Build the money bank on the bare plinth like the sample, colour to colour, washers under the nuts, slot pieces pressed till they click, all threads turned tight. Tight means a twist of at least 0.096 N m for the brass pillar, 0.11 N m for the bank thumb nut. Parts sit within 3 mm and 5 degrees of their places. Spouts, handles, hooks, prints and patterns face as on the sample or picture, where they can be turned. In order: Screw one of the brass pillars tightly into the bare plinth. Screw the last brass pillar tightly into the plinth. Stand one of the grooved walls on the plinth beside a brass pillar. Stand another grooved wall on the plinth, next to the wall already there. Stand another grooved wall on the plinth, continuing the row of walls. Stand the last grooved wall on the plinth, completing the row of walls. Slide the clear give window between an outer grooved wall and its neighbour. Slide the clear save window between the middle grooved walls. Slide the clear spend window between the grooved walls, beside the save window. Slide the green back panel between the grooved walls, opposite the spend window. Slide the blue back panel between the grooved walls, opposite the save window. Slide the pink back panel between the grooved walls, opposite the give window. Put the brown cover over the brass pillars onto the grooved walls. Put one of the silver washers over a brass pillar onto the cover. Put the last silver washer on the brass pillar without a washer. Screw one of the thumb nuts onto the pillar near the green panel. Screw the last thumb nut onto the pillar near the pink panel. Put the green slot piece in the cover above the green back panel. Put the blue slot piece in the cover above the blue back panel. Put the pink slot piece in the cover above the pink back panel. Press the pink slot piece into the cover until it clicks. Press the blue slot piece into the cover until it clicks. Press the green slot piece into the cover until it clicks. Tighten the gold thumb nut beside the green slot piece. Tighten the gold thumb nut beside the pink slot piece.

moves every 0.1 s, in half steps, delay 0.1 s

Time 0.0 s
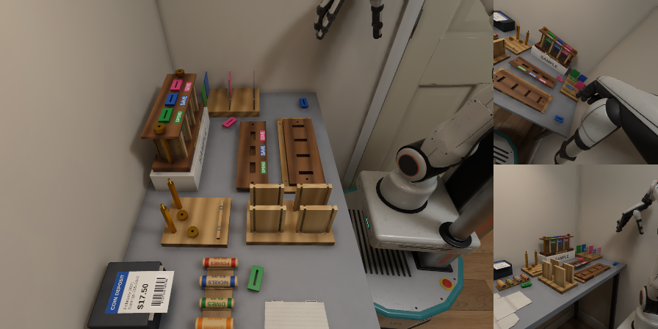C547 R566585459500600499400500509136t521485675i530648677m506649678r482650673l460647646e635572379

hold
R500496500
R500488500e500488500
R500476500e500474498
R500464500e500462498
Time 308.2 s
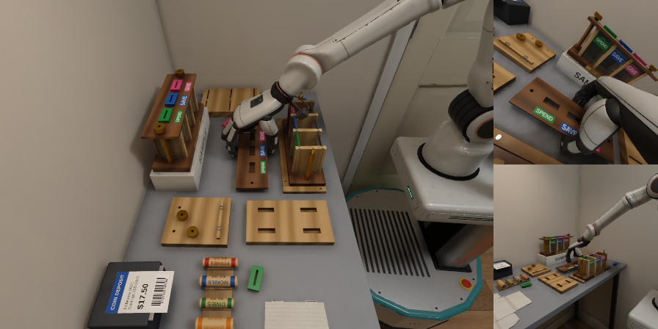C547 R494649401500600500400500501088t521510676i534620678m509620678r486557594l470555584e616531400

Rt501519499i499494500m500495499r500501497l501501497
Rt502529498i499488500m500491499r500500496l501501496
Rt502529497i499486499m500488498r500500496
R500490502t502529497i499484499m500485498r500500496l501501496
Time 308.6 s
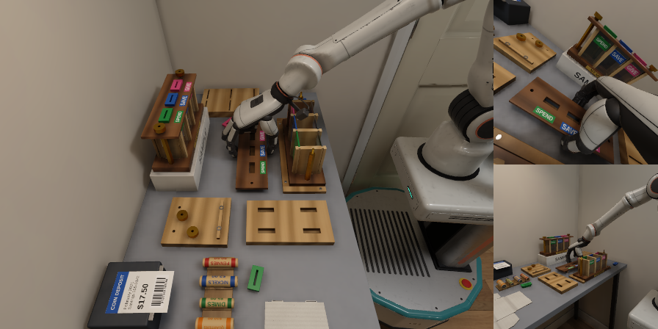C547 R494649401500600500400500501084t521514677i534620678m509620678r486557590l470556581e616531400

R500482502r500501496
R502470500t501529497r500501496l501501497
R504462500r500501496l500501497
R502462500
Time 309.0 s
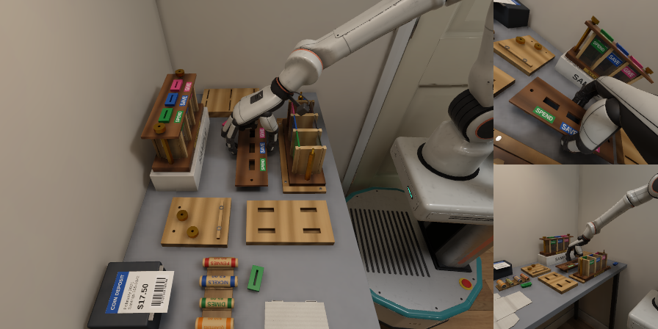C547 R494644401500600500400500501084t521514677i534619678m509619678r486558585l470557577e619530400

R502474500r500501496l500501497
R502486500
Rr500501497l500501497
hold
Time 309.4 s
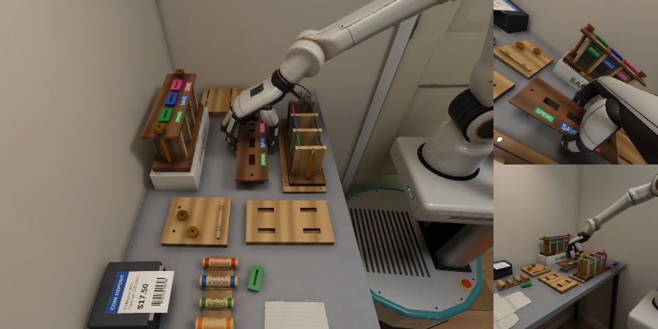C547 R494641401500600500400500501084t521514677i534619678m509619678r486559581l469559573e620530400

Rr499502499l500501499
Rr499502499l501498502
hold
hold
Rl502498502
hold
Rl502498502
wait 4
R502476500
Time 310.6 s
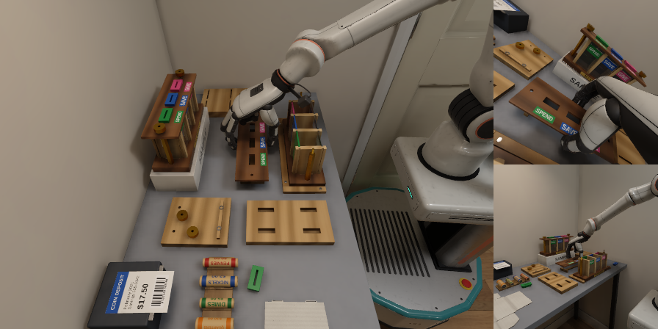C547 R494641401500600500400500501084t521514677i534619678m509619678r486560580l470555575e620530400

R506450500
R520426503
R536416504
R556420506
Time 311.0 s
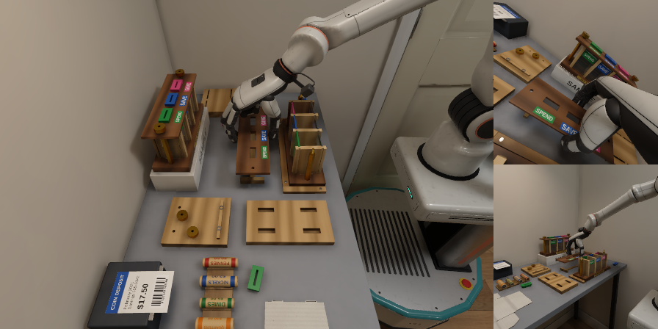C547 R496629401500600501400500501084t521514677i534619678m509619678r486560580l470555575e629528399

R576434507
R590456508
R598472508
R600486508500500498500
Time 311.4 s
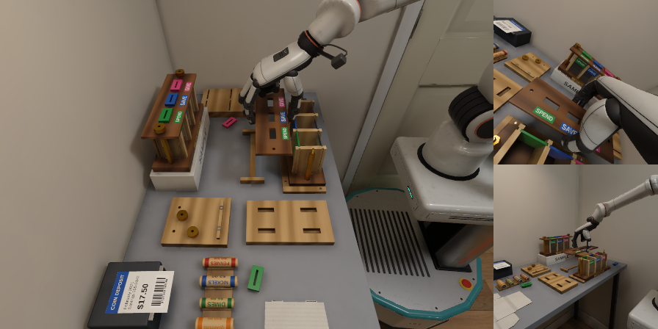C547 R513616403499600501400499501084t521514677i534619678m509619678r486560580l470555575e650526397

R598492508
R576502507
R548510505
R522510503
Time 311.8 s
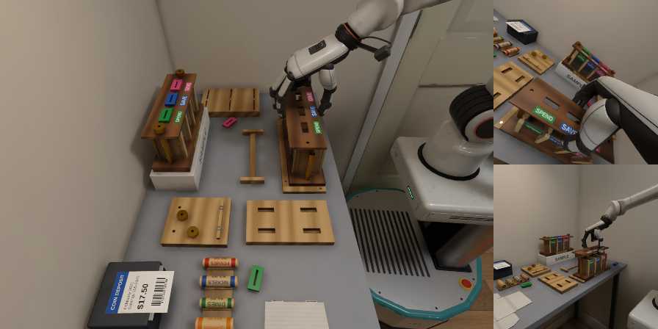C547 R532616405498600501400498501084t521514677i534619678m509619678r486560580l470555575e666528395

hold
hold
R502500500
hold
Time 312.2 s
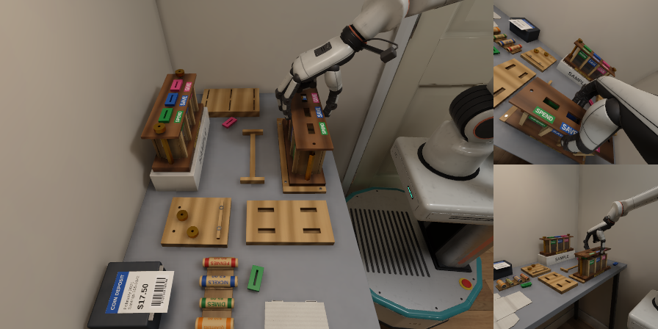C547 R533616405500600501400500501084t521514677i534619678m509619678r486560580l470555575e666528395

hold
R500498500
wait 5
R500504502
R500510502
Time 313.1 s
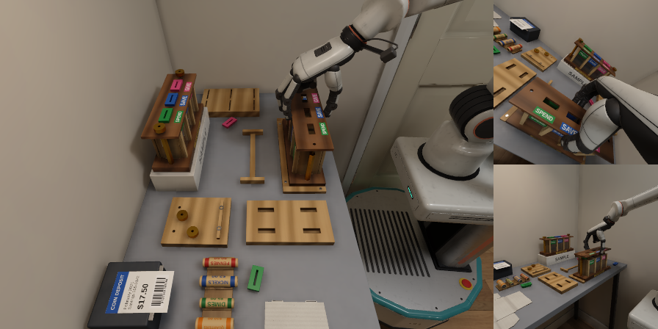C547 R532617405500600501400500501084t521514677i534619678m509619678r486560580l470555575e666528395

R500516500
R502516500
hold
hold
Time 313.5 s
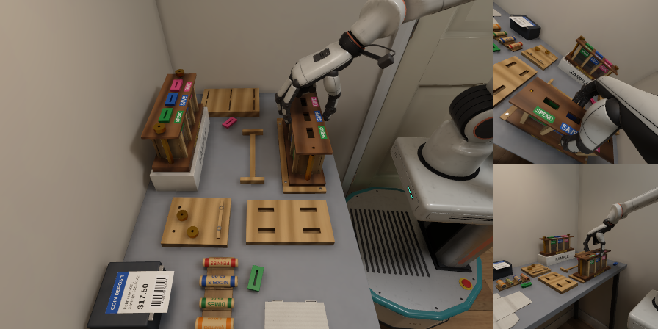C547 R533620405500600501400500501084t521514677i534619678m509619678r486560580l470555575e665528395

R500498500
hold
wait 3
R500508500
R500514500
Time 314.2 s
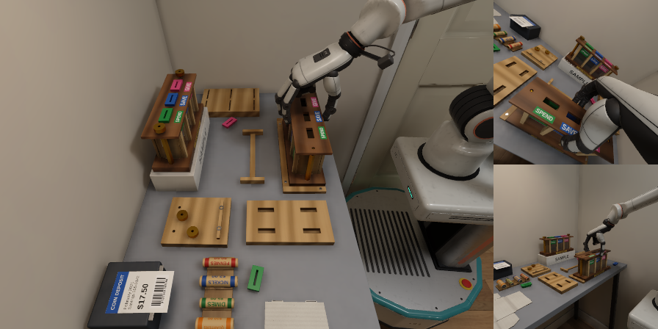C547 R532621405500600501400500501084t521514677i534619678m509619678r486560580l470555575e665528395

R502514500
R502510500
hold
hold
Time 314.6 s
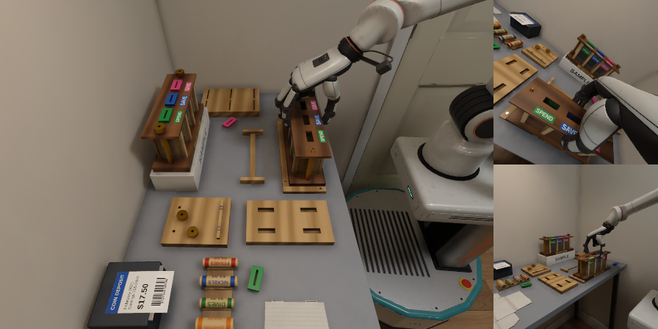C547 R533623405500600501400500501085t521512677i534619678m509619678r486560580l469554576e664528395

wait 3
Rt501515499i499492500m500493499l500499501
R500498502t500501500i500499500m500499500r500500499l500500501
Rt500499500i500501500m500501500r500500499l500501500
Rt500499500i500502500m500502500r500500499l501501500
Rt500499500i500502500m500502500r499500500l501500500
R500496500t500498500i500503500m500503500r500500501
R500484500t500492500i500508500m500508500r500500504l501500502
R502470500t500492500i500508500m500508500r500499505l501500505
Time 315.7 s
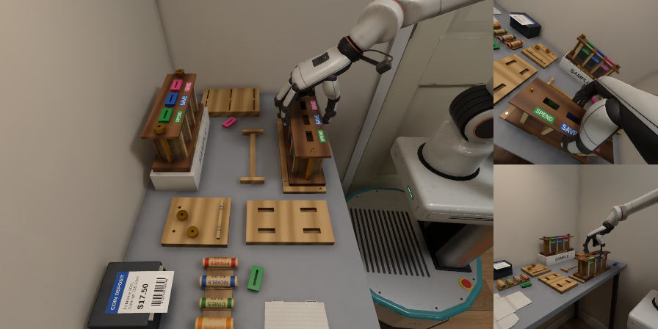C547 R532621405500600501400500501099t521506677i534627678m509627678r486560583l469555577e664528395

R502466500
R500470500r500496506
R500480500r500498505l501500503
Rr500498505
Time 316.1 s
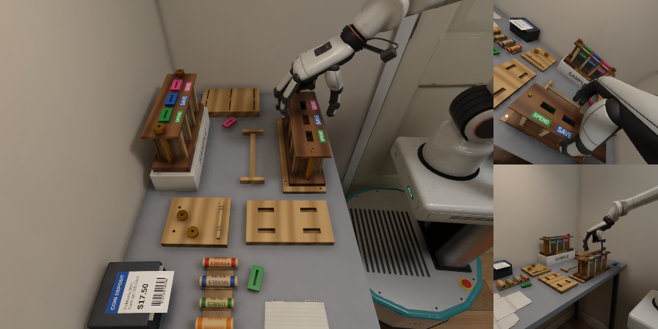C547 R532615405500600501400500501106t521502677i534630678m509630678r486557589l470555581e666528395

Rr500500503l501500502
R500500502r500500503l500501502
hold
Rt500499500i498503500m499492498
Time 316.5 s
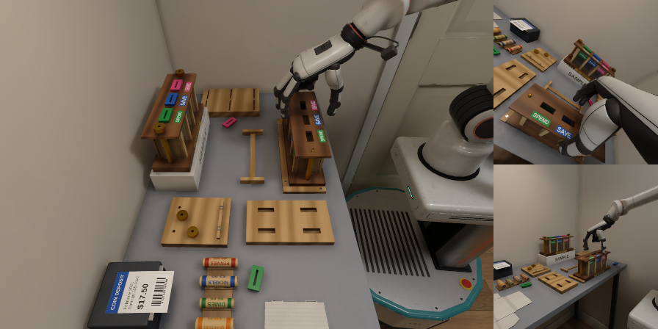C547 R532615405500600501400500501106t521502677i534630678m509630678r486557593l470555584e666528395

Rt501493500i495509500m498468487
Rt501487500i491515499m498440457
Rt501485499i491514498m500446438r500500501
Ri493508498m501471452
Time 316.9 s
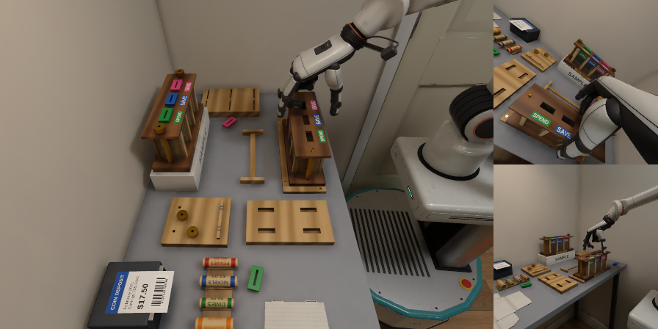C547 R532615405500600501400500501097t522488676i525646677m507569633r486557593l469555584e666528395

Rt500496499m501493479
Rm501498491
Rm501500493
hold
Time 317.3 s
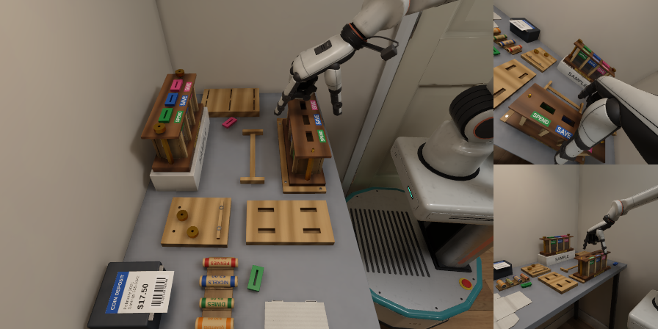C547 R532615405500600501400500501099t522484675i521649676m509562607r486557594l469555584e666528395

hold
hold
R500496500i500496501
R494482494500498500500t500505501i500487502
R483468481500496500500t500511501i500483501
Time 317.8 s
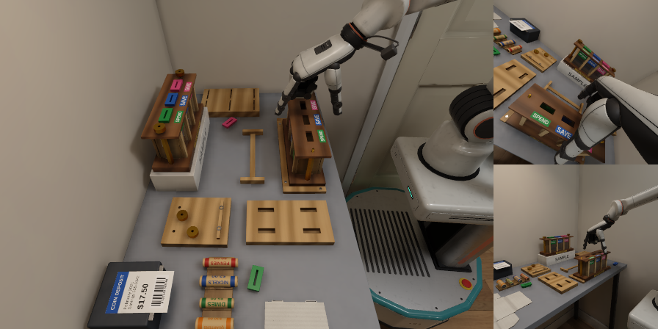C547 R532614404500600501400500500094t522486676i521642678m509562606r486557594l469555584e666528395

R461476455500490500500t500512501i500486501
R440494430500484500500t500513500i500489500
R427510417500476500500t500512500i500488500
R422518411498468502500t500512500i500489500
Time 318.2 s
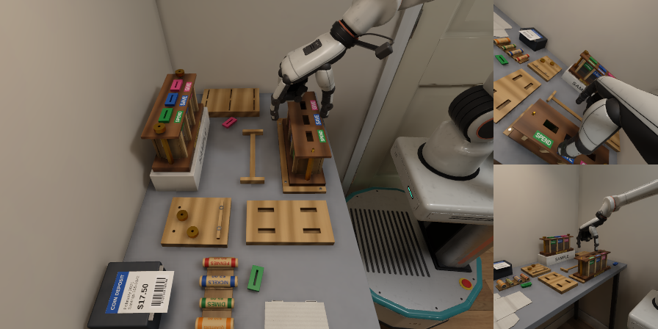C547 R520611391500600502401500488068t522503677i521623678m509562606r486557594l469555584e654526398

R420522409496464502500t500512500i500488497
R422522409498460504500t500511500i500488490
R424524411496454504500t500510499i501488482
R422524411496450504500t500509494i502489482
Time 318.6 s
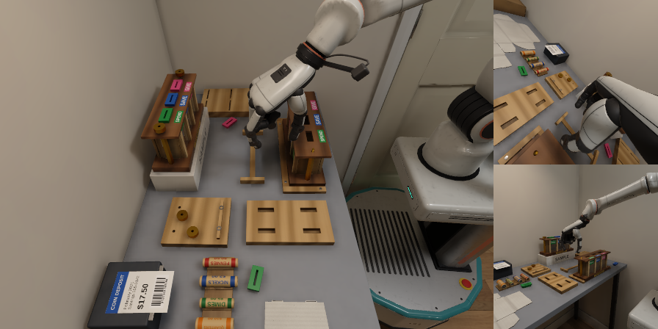C547 R503617370500600501409501459044t522517676i522605667m509562606r486557594l470555584e632527397

R420524411496446504500t500510487i502490490
R426526411496444504500t500508484i501490497
R431532419494444504500t500504490i501494500
R435536428494446504500t501507491i501495500
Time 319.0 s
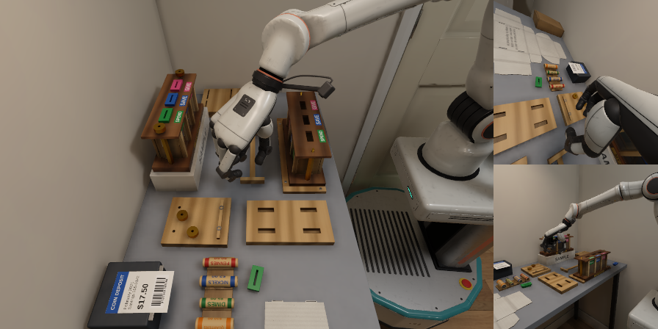C547 R487623351500600501434500425027t522529660i524593657m509562606r486557594l470555584e606536393

R444542436494448502500t502511494i501495499
R453548445494450502500t502511496i500496500
R457554453496450502500t501508499
R464560464496450502500t501503500i500499500
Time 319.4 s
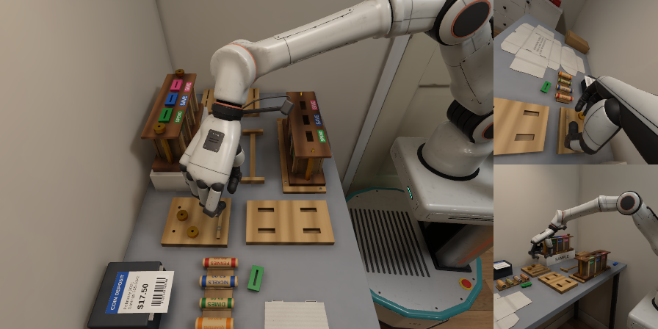C547 R476634338500600499468499405013t524541655i525589657m509562606r486557594l470555584e583553388

R476566472496452502500t500501500
R487560485496462502500t500502500
R494544494496478500500t500500499i500498499
R500524500498490500500t501505498i501494498m500500497r500501498l501500498
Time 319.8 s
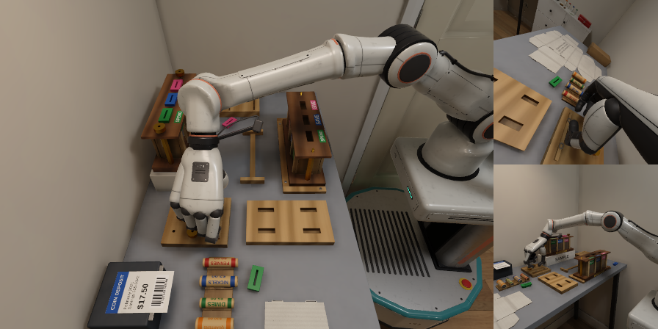C547 R472646333500600497496497400010t524543655i525588656m509562606r486557594l470555584e570570386

R502508502t500502500i500499500m499500500r500501500l501500500
Ri500502501
Rr500500501
hold
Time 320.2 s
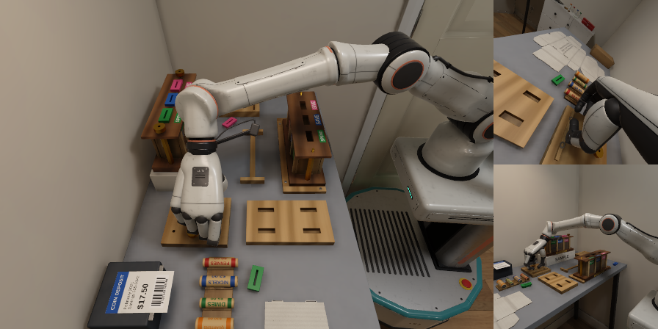C547 R472648333500600497497497400008t524545655i525588657m508562605r486557594l470555584e569571386

hold
hold
hold
R502496502
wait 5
R504506502
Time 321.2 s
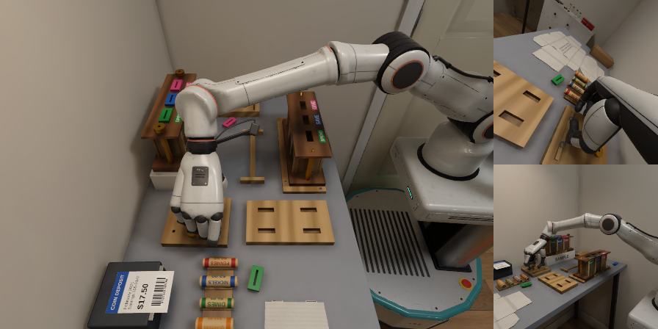C547 R472648333500600497497497400008t524545655i525588657m508562605r486557594l470555584e569571386

R504516502500498500500
R502518502
R502514500
hold
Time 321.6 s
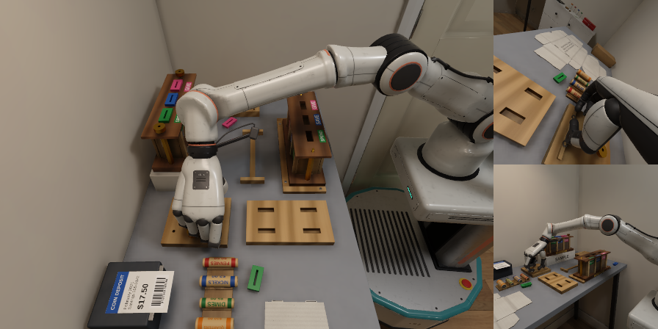C547 R472651333501600497498497400008t524545655i525588657m508562605r486557594l470555584e569572386

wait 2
R502500502t500506500i500495500
hold
Ri500495500
Rt500502500i500495500
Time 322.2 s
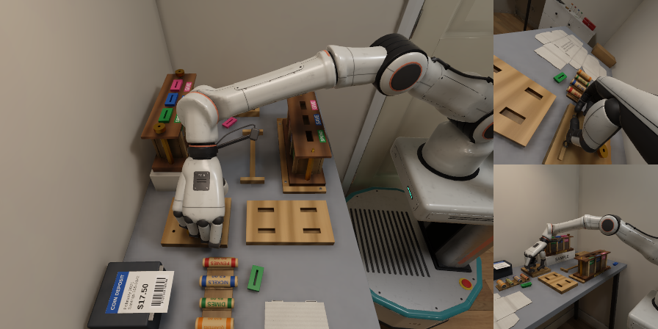C547 R473651333500600497498497400001t524550654i525584657m508561605r486557594l470555584e569572386

Rt500502500i500495500
Rt500502500i500495500
Rt500503500i501495500
Rt500504500i501495500
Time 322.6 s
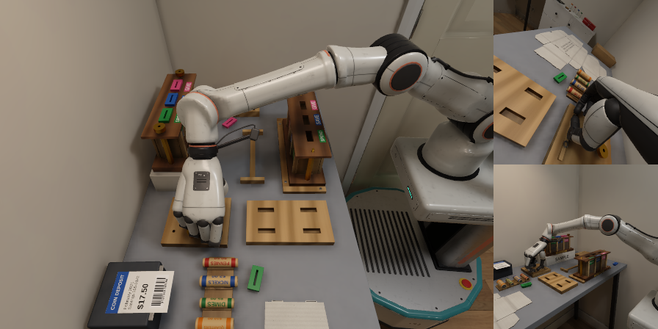C547 R473651333501600497498497400000t524552655i526580657m508561605r486557594l470555584e569572386

Rt500499500i500499500
Rt501501499i500498499m500501499r500500499l500500499
Rt501503498i500497498m501500496r500500496l500500496
Rm501500495l501500496
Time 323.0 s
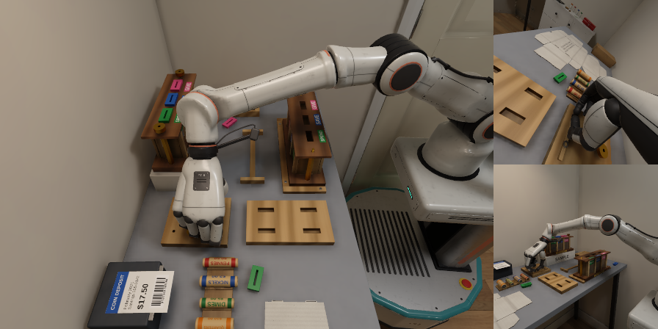C547 R473651333501600497498497400000t524553655i526578657m509562604r486557593l470555584e569572386

R502498502i500496498m500500495r500500496l501501496
R502492502m500500495r500500496l501501496
R502488502m500500496r500500496
R502482502i500497499m500500496r500501496l500501497
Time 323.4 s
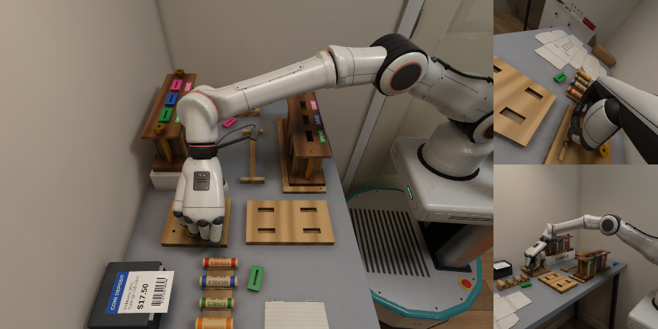C547 R473651333501600497498497400000t524553655i526578657m509562597r486557587l470556578e569572386

R502482502t500502499i500498499m500501497
R502482500m500501499r499502499l500501500
R502486500m500500501
Rl500500501
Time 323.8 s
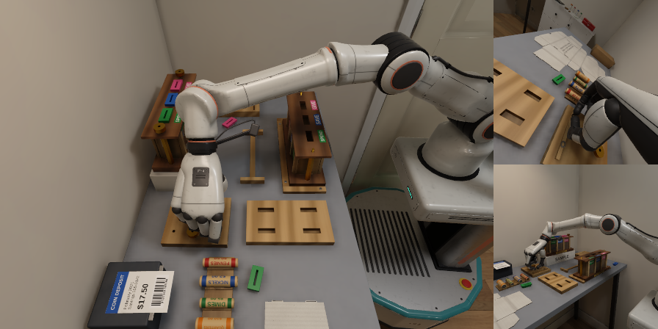C547 R472647333500600497498497400000t524553655i526578657m509562595r486559585l470558576e569572386

hold
hold
R506476504500500498500m500500501r500500501l501500501
R513452511498500494500
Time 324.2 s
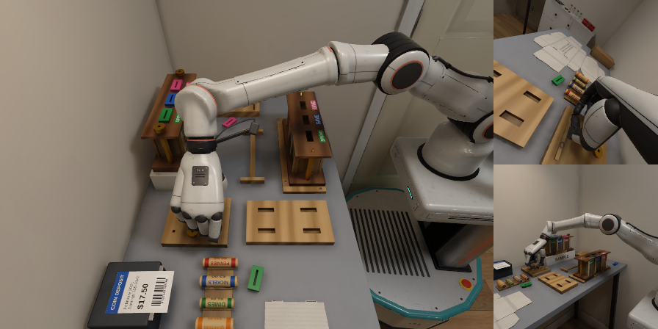C547 R473646333501600497498497400000t524553655i526578657m509562595r486559585l469558577e569571386

R533434522499500492500
R552432535499500488500
R569438547501500486500
R579456555501500484500t500503499
